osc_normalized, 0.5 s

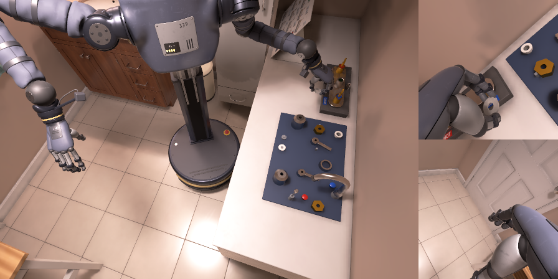R 351 -409 323, 0 0 -100, 100 0 0, 96, tips 15 -12 123, 21 106 124, 4 106 125, -13 107 122, -28 104 102. L 192 563 143, -3 1 -100, -57 -82 1, 24, tips 16 -27 124, 24 -65 125, 7 -67 125, -10 -43 56, -22 -41 51. Base. Camera 800 0 1011, -49 3 -87, 21 97 -8

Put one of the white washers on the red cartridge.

[0.000, 0.000, 0.000, 0.000, 0.000, 0.000, -1.00, 0.000, 0.000, 0.000, 0.000, 0.000, 0.000, 0.000, 0.000, 0.000, 0.000, 0.000, 0.000, 0.000, 0.000, 0.000, -0.404, 0.579, 0.102, 0.007, -0.004, 0.556, 0.79, 0.000, 0.000, 0.000, 0.000, 0.000, 0.000, 0.000, 0.000, 0.000, 0.000, 0.000, 0.000, 0.000, 0.000, 0.000, 0.000, 0.000, 0.000]
